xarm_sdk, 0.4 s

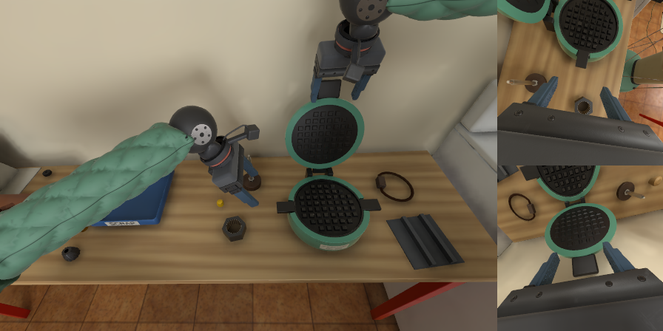R 709 105 312, 26 0 -97, 0 100 -1, 82. L 572 301 157, 0 -48 -88, -100 0 0, 80. Camera 243 274 601, 67 6 -74, 1 -100 -7
right.set_servo_cartesian([709.0, 104.9, 311.6, -179.7, 15.1, -179.7])
right.set_gripper_position(636)
left.set_servo_cartesian([571.7, 301.3, 157.2, 179.9, -28.6, -89.9])
left.set_gripper_position(622)

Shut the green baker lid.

right.set_servo_cartesian([750.0, 104.8, 304.0, -180.0, 14.9, -179.8])
left.set_servo_cartesian([572.3, 301.3, 156.8, 179.9, -28.5, -89.9])
